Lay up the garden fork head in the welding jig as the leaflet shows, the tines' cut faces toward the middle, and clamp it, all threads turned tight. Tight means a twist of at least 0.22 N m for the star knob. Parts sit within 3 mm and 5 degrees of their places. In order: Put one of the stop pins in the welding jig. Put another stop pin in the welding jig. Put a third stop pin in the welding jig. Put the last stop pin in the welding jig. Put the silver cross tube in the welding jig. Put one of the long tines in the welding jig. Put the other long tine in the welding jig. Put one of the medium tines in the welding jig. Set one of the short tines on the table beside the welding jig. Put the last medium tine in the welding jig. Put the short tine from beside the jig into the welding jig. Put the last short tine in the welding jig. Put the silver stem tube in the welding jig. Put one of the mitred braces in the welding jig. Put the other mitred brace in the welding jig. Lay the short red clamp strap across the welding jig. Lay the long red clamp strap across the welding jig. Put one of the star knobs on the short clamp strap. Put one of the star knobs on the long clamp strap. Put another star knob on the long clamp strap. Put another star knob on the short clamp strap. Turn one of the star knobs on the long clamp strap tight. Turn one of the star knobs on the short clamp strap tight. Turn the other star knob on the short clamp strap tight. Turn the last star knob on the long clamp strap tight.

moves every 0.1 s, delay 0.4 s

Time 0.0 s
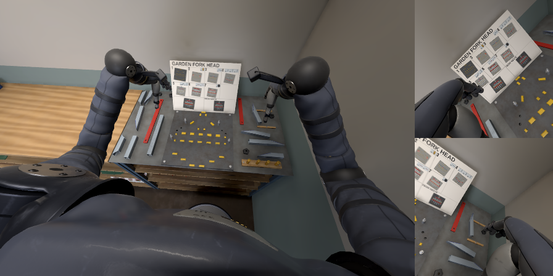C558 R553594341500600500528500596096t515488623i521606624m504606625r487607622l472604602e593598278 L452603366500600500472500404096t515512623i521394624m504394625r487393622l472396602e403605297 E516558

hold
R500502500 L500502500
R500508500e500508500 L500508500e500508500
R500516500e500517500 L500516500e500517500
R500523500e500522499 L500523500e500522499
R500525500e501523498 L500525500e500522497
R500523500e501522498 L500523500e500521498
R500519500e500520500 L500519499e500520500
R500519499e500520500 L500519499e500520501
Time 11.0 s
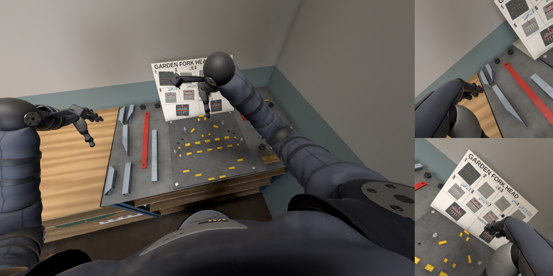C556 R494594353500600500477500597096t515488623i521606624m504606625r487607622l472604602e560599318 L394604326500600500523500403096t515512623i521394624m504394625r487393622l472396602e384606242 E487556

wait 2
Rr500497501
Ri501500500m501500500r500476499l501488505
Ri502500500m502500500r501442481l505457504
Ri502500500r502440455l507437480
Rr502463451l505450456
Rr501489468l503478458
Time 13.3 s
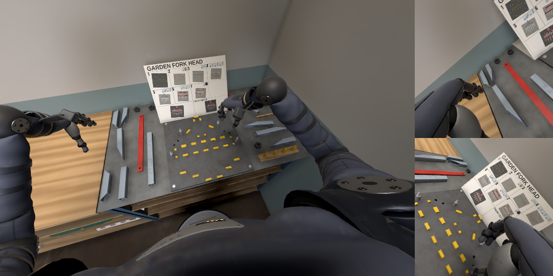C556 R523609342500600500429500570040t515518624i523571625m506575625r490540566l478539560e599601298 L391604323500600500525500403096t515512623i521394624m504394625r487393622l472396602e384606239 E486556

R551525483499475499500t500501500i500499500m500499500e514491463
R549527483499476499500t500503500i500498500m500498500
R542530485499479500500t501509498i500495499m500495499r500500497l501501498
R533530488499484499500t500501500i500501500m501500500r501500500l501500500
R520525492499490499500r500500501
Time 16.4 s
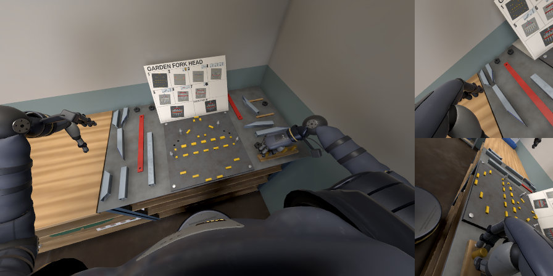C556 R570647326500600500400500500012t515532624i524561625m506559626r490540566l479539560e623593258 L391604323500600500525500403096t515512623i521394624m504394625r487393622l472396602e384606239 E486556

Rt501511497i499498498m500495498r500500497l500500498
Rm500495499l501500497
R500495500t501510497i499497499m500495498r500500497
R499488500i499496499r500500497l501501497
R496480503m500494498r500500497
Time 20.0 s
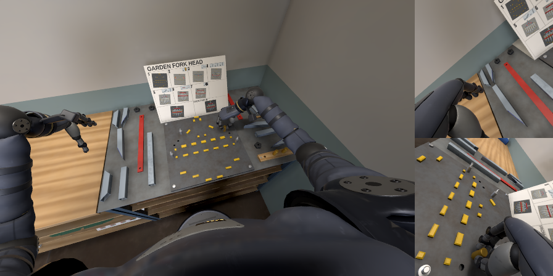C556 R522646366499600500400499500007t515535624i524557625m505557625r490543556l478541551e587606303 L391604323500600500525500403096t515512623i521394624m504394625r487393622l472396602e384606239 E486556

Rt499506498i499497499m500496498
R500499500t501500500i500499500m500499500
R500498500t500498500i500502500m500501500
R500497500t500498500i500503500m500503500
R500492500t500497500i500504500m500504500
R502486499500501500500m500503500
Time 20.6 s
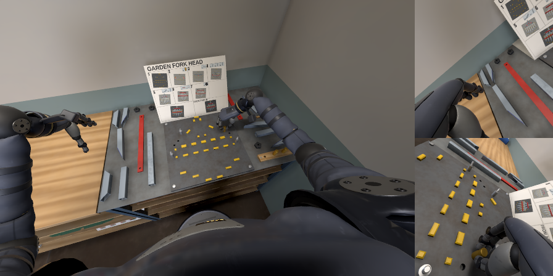C556 R522647366499600500400499500008t515534624i524557625m505557625r490543556l478541551e587606303 L391604323500600500525500403096t515512623i521394624m504394625r487393622l472396602e384606239 E486556

R511481495500506500500t500499500i500503500m500503500r500500501l500500501
R524478491500513500500m500503500r500499502
R540483485500521500500i500502500m501502500r500498506l501498505
R552491481500528500500r500499504l500499503e547494456
R557496479500531500500m501501500l501497504e548489449
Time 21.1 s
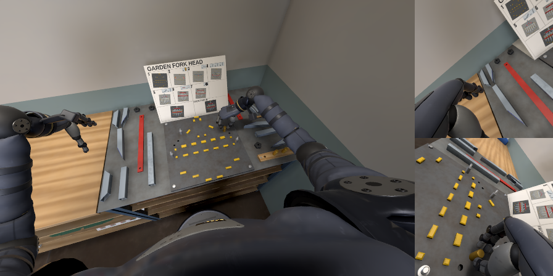C556 R523644366499600500400499501016t515530624i524561625m505561625r490543556l478541551e588605303 L391604323500600500525500403096t515512623i521394624m504394625r487393622l472396602e384606239 E486556

R557499479500531500500r500500502l501498503e544482447
R557500479500531500500l501499503e538479446
R557501479499531500500r500500502e528482446
R557502479499530500500r500500502e516491446
R557502479499531499500r500500502l500501501e505501446
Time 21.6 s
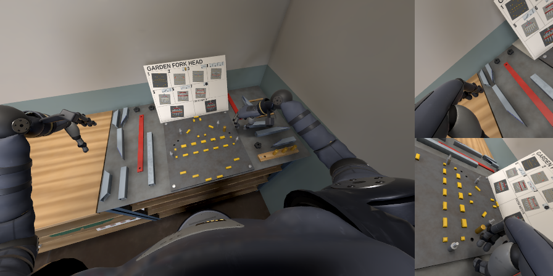C556 R545636358499600500409499542019t515530624i524564625m506563625r490541561l478540556e610601284 L391604323500600500525500403096t515512623i521394624m504394625r487393622l472396602e384606239 E486556

R558502479499531499500e496509448
R557502479499531499500r500499501
R554502480499529499500r500499501
R547502482499525499500
R535503486499519499500
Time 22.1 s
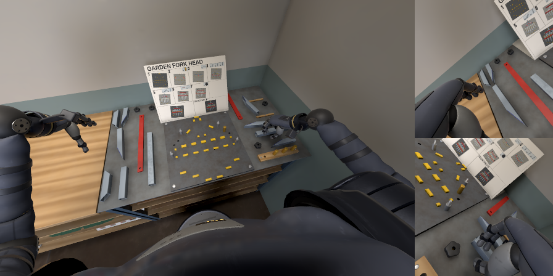C556 R577636346499600501448499585019t515530624i524564625m506564625r490541564l479539559e623595254 L391604323500600500525500403096t515512623i521394624m504394625r487393622l472396602e384606239 E486556

R522503491499513500500
R511502496499506500500
hold
R500501500
hold
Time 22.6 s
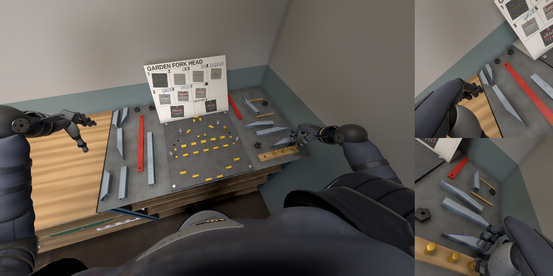C556 R603636337500600501495499600019t515530624i524564625m506564625r490540566l478539559e617599234 L391604323500600500525500403096t515512623i521394624m504394625r487393622l472396602e384606239 E486556

R499501500t500496500i500504500m500504500
R499503500
R500506500
R500507500
R500508500
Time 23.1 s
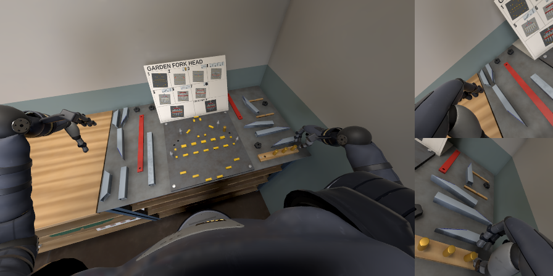C556 R606637336500600500500500600019t515530624i524564625m506564625r490540566l478539559e616600233 L391604323500600500525500403096t515512623i521394624m504394625r487393622l472396602e384606239 E486556

R500513500
R499518501
R500517500
R500512500
R500506500
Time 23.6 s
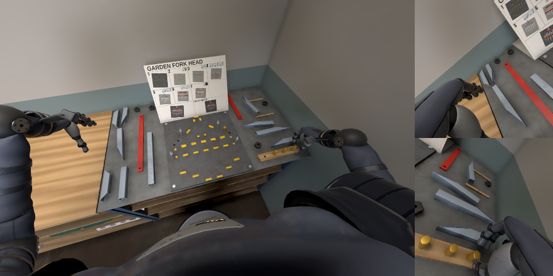C556 R606640336500600500500500600027t515526624i524568625m506568625r490540566l478539559e615601233 L391604323500600500525500403096t515512623i521394624m504394625r487393622l472396602e384606239 E486556

hold
hold
hold
hold
hold
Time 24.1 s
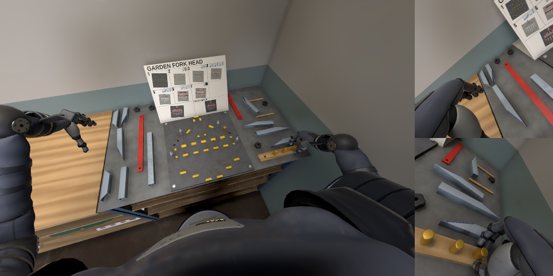C556 R606647336500600500500500600027t515526624i524568625m506568625r490540566l478539559e614603233 L391604323500600500525500403096t515512623i521394624m504394625r487393622l472396602e384606239 E486556

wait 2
Rt500505500i500495500m500495500
hold
Rt500505500i500495500m500495500
Rt500504500i500495500m500495500
Rt500503500i500495500m500495500
Rt500504500i500495500m500495500
Rt500504500i500495500m500497500
Rt500499500i500495500m500500499
Rt500504499i499498499m500497499
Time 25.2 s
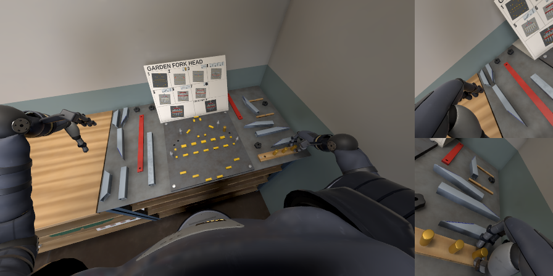C556 R606647336500600500500500600015t515532624i524562625m506562625r490540566l478539559e614603233 L391604323500600500525500403096t515512623i521394624m504394625r487393622l472396602e384606239 E486556

Rt501509497i499497498m499495498r500500498l500500499
Rt501512496m499494498r500500497l501500497
Rt501511497i499496499
R500495499r500500497l501501497
R500487499i499495498r500500497
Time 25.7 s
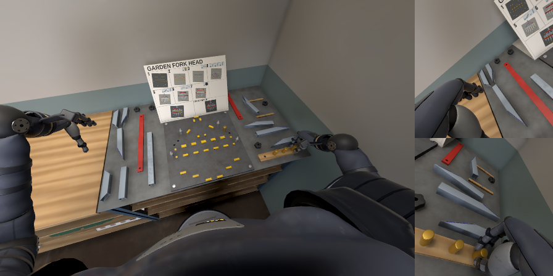C556 R606647336500600500500500600010t515532625i524556626m507559625r490540566l478539559e614603233 L391604323500600500525500403096t515512623i521394624m504394625r487393622l472396602e384606239 E486556

R496478500500499500500m500494498l500500498
R488470501500496500500i499495498r500500497l500500498
R472469503500491500500t500511496i499494498m500494497l500500498
R454474505500486500500t500513496m500493497r500501497l500501498
R441482506500482500500i498493498l500501498
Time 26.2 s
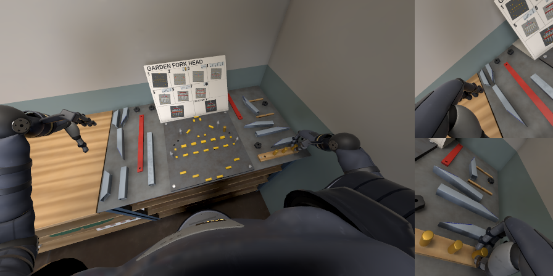C556 R606645336500600500500500600008t516535624i524557626m506558625r490540562l479540556e614602232 L391604323500600500525500403096t515512623i521394624m504394625r487393622l472396602e384606239 E486556

R436489506500480500500
R436495506500480500500r500501499l500501499
R435499506500480501500l500501499
R435501507500479501500
R435502507500479501500r500501499
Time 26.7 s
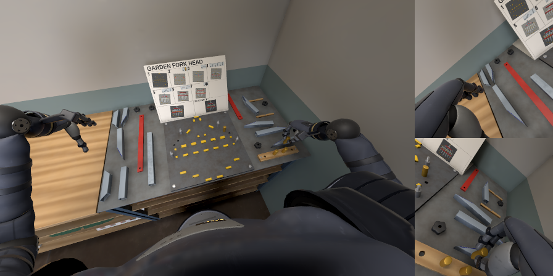C556 R587630338500600500480500598007t515535624i524556625m506558626r490541558l478541552e619598241 L391604323500600500525500403096t515512623i521394624m504394625r487393622l472396602e384606239 E486556

R435503507500480501500e479515549
R434503506500480501500e467525546
R434503506500480501500e459527543
R434502507500479501500e454524541
R433502507500479501500
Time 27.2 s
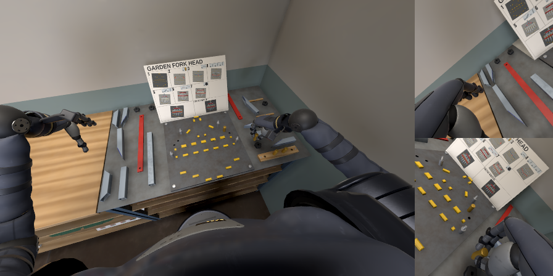C556 R551630341501600500444500583007t515535624i523556625m506558626r490542557l478542551e620597265 L391604323500600500525500403096t515512623i521394624m504394625r487393622l472396602e384606239 E486556

R433503507501480501500
R434503506501480501500
R435502506500480501500
R435502506500480501500
R434504506500479501500
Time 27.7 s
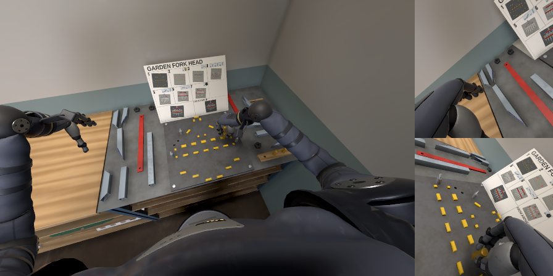C556 R515632344501600499417501555007t515535624i523556625m506558626r490542556l478542551e597609290 L391604323500600500525500403096t515512623i521394624m504394625r487393622l472396602e384606239 E486556

R438508506500481501500
R444514505501483501500
R459518503501487501500
R479519502500494501500
R494515501500498501500
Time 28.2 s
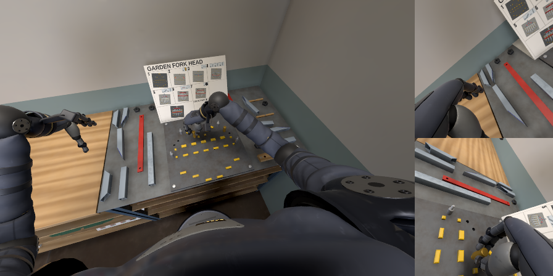C556 R479634348501600499402501519007t515535624i523556625m506558626r490542556l478542551e567610307 L391604323500600500525500403096t515512623i521394624m504394625r487393622l472396602e384606239 E486556

R500507500
R500502500
hold
hold
hold
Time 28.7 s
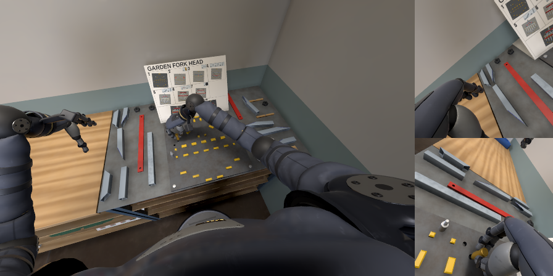C556 R461642349500600499400500500007t515535624i523556625m506558626r490542556l478542551e551609311 L391604323500600500525500403096t515512623i521394624m504394625r487393622l472396602e384606239 E486556

R500500500501500501500
hold
R500502500501500501500
R500503500
R500504499
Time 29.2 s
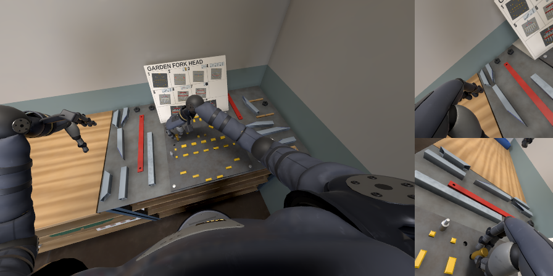C556 R461643349500600500400500500007t515535624i523556625m506558626r490542556l478542551e551609311 L391604323500600500525500403096t515512623i521394624m504394625r487393622l472396602e384606239 E486556

R500504500
R500504500
R500504500
R500505500
R500505500
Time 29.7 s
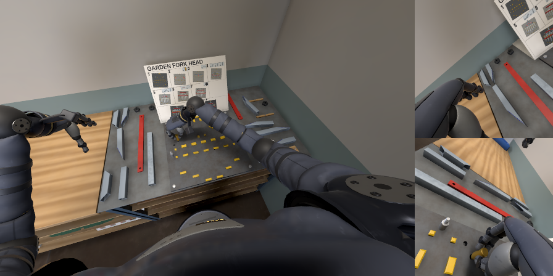C556 R461644349498600501400498500007t515535624i523556625m506558626r490542556l478542551e551610310 L391604323500600500525500403096t515512623i521394624m504394625r487393622l472396602e384606239 E486556

hold
hold
hold
Rt500507498i500497499m500496498
Rt501500500i500499500m500499500
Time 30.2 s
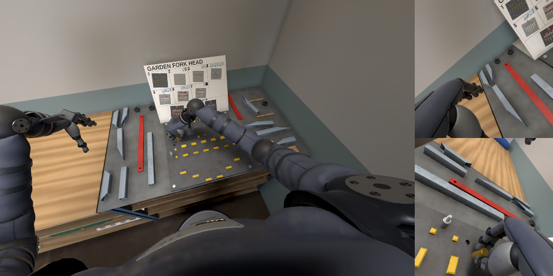C556 R461647349498600501400498500007t515535624i523556625m506558626r490542556l478542551e551610309 L391604323500600500525500403096t515512623i521394624m504394625r487393622l472396602e384606239 E486556

R500498500t500498500i500502500m500502500
R500496500t500497500i500503500m500503500
R501491500t500497500i500504500m500504500
R503485499500501500500t500497500i500504500m500504500
R511476498500504500500t500499500i500505500r500499502l500499501
R523470496499509500500i500503500r500497503l501498505
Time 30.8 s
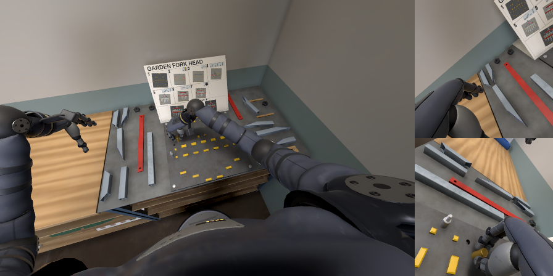C556 R461647349498600501400498500010t515533625i524557626m506559626r490542556l478542551e551610309 L391604323500600500525500403096t515512623i521394624m504394625r487393622l472396602e384606239 E486556

R541473493499515500500r500499506l500499503
R556481490500521500500r500499504l501499505e549510481
R563490489500523500500r500500503l500499504
R565497489499524499500r500500502
R565501489499524499500r500500502l500499502
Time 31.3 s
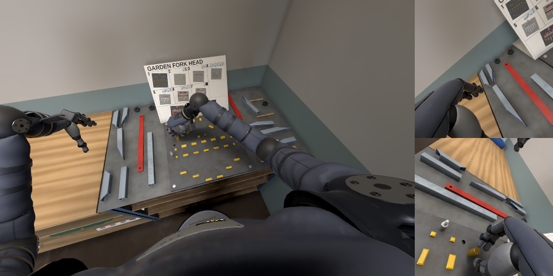C556 R466637349498600501400498507019t515530624i524563626m506564626r490541558l478541552e557609310 L391604323500600500525500403096t515512623i521394624m504394625r487393622l472396602e384606239 E486556

R564503489499524499500r500500502
R564504489499524499500r500500502l501500501
R565505489499524500500e548489455
R565506490500524500500r500500502e545484453
R565506490499524499500e542479453
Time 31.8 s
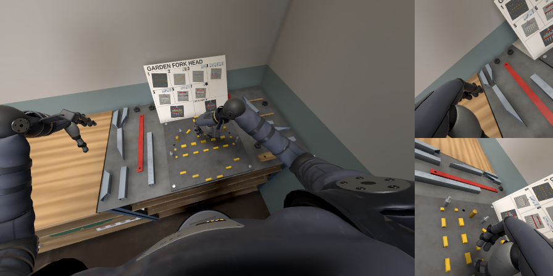C556 R499631343499600501412498548019t515530624i524564626m506564626r490540563l478539558e586613296 L391604323500600500525500403096t515512623i521394624m504394625r487393622l472396602e384606239 E486556

R564505489499524499500e536476452
R564505489500524499500e529476449
R565505489500524499500e520481447
R565506490499524499500e509488447
R561506490499523499500
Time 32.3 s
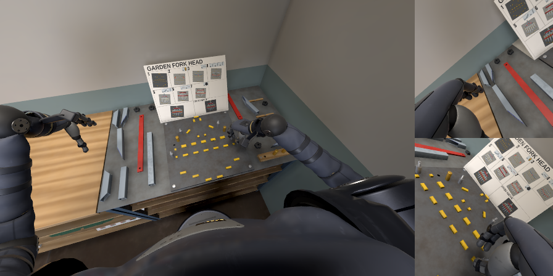C556 R535633337499600501443499582019t515530624i524564626m506564626r491540566l479539559e612605271 L391604323500600500525500403096t515512623i521394624m504394625r487393622l472396602e384606239 E486556

R555505491499520499500
R542504493499515499500
R528503496500510499500
R515503498500506499500
hold
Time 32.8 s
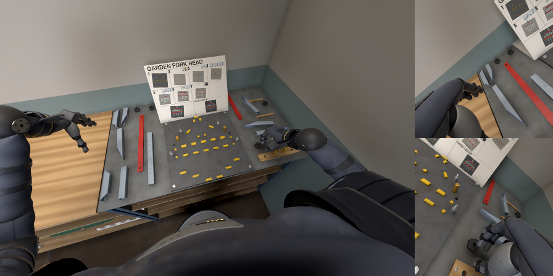C556 R569636332499600501483499599019t515530624i524564626m506564626r491540566l479539559e621597243 L391604323500600500525500403096t515512623i521394624m504394625r487393622l472396602e384606239 E486556

hold
hold
R499503500t500496500i500504500m500503500
R499506500m500504500
R500507500
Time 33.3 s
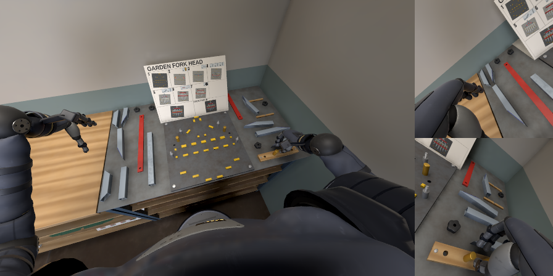C556 R582637330500600501500499600019t515530624i524564626m506564626r491540566l479539559e619597233 L391604323500600500525500403096t515512623i521394624m504394625r487393622l472396602e384606239 E486556

R500507500
R499512500
R499518500
R500517500
R500512500
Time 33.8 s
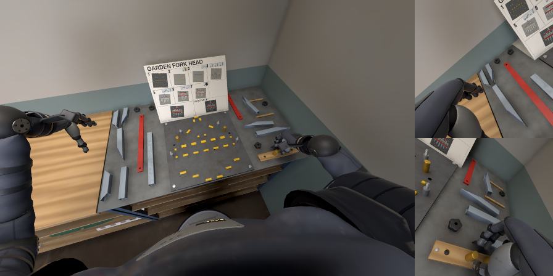C556 R582639329500600500500500600026t515526624i524567626m506568626r491540566l479539559e618597233 L391604323500600500525500403096t515512623i521394624m504394625r487393622l472396602e384606239 E486556

R500506500
hold
hold
Rt500506500i500495500m500495500
Ri500494500m500494500
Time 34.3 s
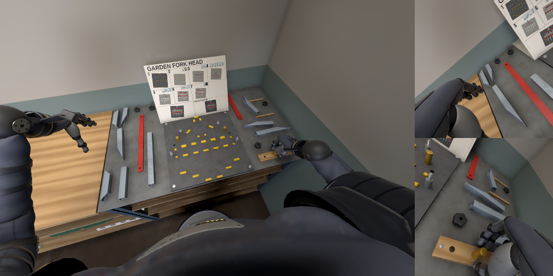C556 R582647330500600500500500600027t515526624i524567626m506568626r491540566l479539559e616600232 L391604323500600500525500403096t515512623i521394624m504394625r487393622l472396602e384606239 E486556

Rt500506500i500494500m500494500
Rt500505500i500494500m500494500
Rt500504500i500494500m500494500
Rt500505500i500494500m500494500
Rt500501500i500498500m500498499
Rt501507497i499497498m500496497r500501499
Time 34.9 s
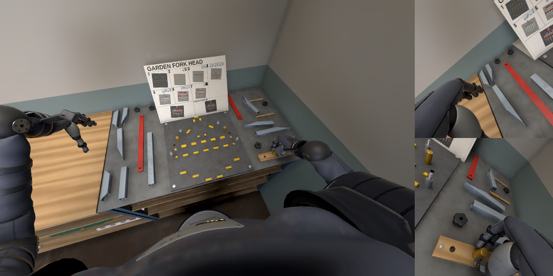C556 R582647330500600500500500600014t515532625i524561626m506562626r491540566l479539559e616600232 L391604323500600500525500403096t515512623i521394624m504394625r487393622l472396602e384606239 E486556

Rt501513495i498495497m500494496r500500497l500500498
Rt502516494i498493497m500493496
R500499500t501515495m500493497r500500497l501500497
R500492500t501514496r500500497
R498484500500499500500l501500498
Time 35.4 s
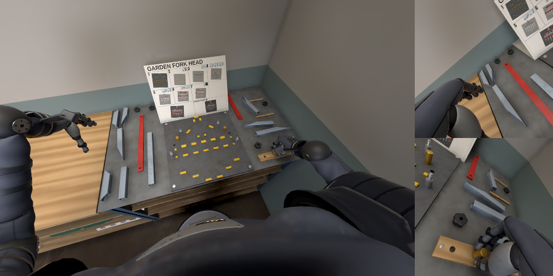C556 R582647330500600500500500600009t515534624i524557626m506558626r491540566l479539559e616600232 L391604323500600500525500403096t515512623i521394624m504394625r487393622l472396602e384606239 E486556

R490478501500496500500r499500497l500500498
R479475503500492500500
R462480505500486500500r500500497l500500498
R447488506500481500500
R440494507500479500500r500501498l500501498
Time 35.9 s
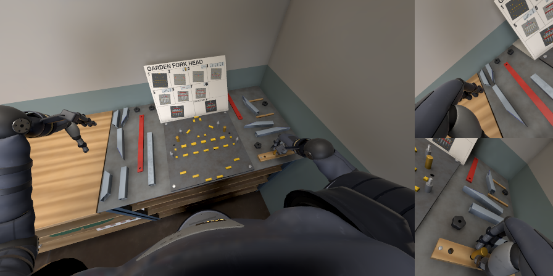C556 R581642330500600500499500600008t515535624i524558625m506558625r491540561l480539555e617599232 L391604323500600500525500403096t515512623i521394624m504394625r487393622l472396602e384606239 E486556

R439497507499478500500
R439499507500477501500
R438500506500477501500r500501499l500501499
R438500506500478501500 L500500500
R437499507500478501500
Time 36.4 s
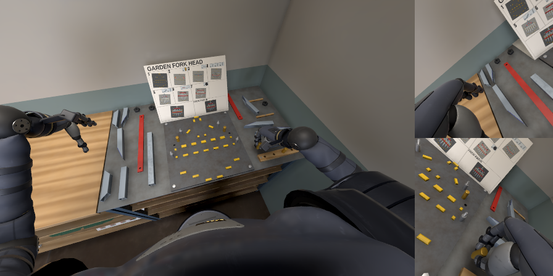C556 R555635332501600500468500595008t515535624i524558625m507558625r490540558l479540553e620598250 L391604323500600500525500403096t515512623i521394624m504394625r487393622l472396602e384606239 E486556

R436499507500477501500r499501499l500501499
R436499507500477501500
R437499507500477501500
R437499506500477501500 L500500499
R437499506500478501500e447506532
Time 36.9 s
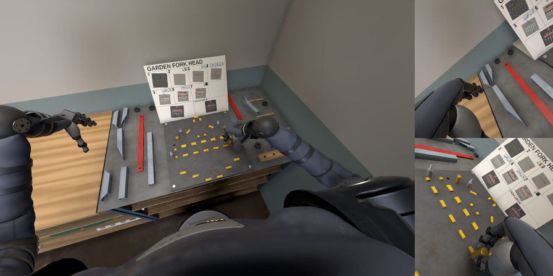C556 R522635336501600500432501573008t515535624i524558625m507558625r490541557l478541551e607608277 L391604323500600500525500403096t515512623i521394624m504394625r487393622l472396602e384606239 E486556

R437499507500478501500e445502530
R437500507500477501500
R438502506500478501500
R444508505500480501500
R454514504501483501500
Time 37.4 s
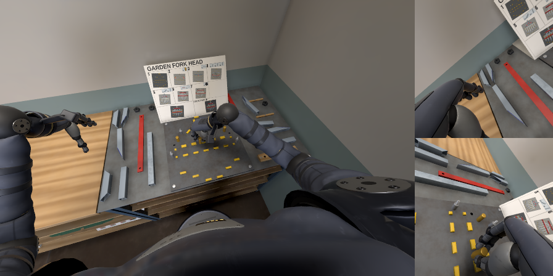C556 R487634340501600500407501538008t515535624i524558625m507558625r490542556l478542551e580614298 L391604323500600500525500403096t515512623i521394624m504394625r487393622l472396602e384606239 E486556

R471518503501490502500
R488517501500496501500
R497511500t500513495r500501500
hold
hold
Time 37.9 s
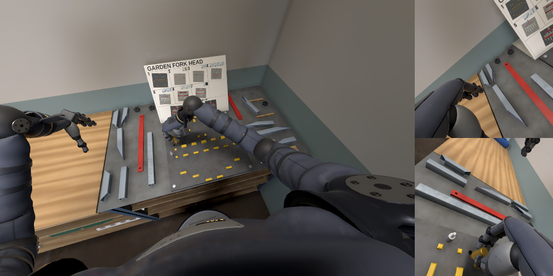C556 R459639343501600500400501502008t515535624i524558625m507558625r490542556l478542551e553610310 L391604323500600500525500403096t515512623i521394624m504394625r487393622l472396602e384606239 E486556

hold
R500501500500500502500
hold
R501502500
R500503500
